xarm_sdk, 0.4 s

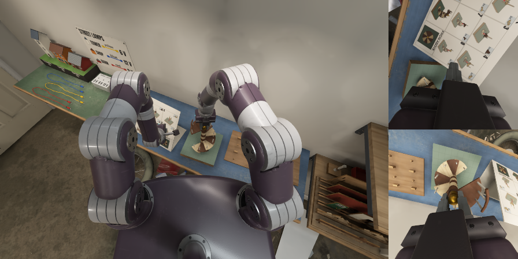R 459 -47 258, 0 -1 -100, -5 100 -1, 24. L 453 170 224, 63 -4 -77, 77 -4 64, 0. Base. Camera 9 2 1004, 50 0 -87, 1 -100 0
right.set_servo_cartesian([458.9, -46.7, 258.4, -179.7, -0.1, -177.0])
right.set_gripper_position(215)
left.set_servo_cartesian([453.3, 170.0, 223.6, 140.6, 0.5, 86.8])
left.set_gripper_position(0)
base.move(0.0, 0.0, 0.0)

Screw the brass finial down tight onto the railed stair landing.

right.set_servo_cartesian([458.9, -46.2, 257.6, -179.9, 0.3, -232.0])
right.set_gripper_position(3)
left.set_servo_cartesian([453.6, 169.6, 223.5, 140.6, 0.4, 86.8])
left.set_gripper_position(1)
base.move(0.1, 0.0, 0.0)
